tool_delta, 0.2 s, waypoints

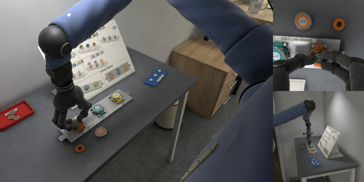R -243 596 503, 0 100 0, -68 0 -74, 13, tips 0 -19 159, 15 16 160, -15 17 160. Base. Camera 1511, 0 65 76, 100 0 0

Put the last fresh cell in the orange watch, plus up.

R500500502500500500497t500501500i500499500m500499500 B500500500
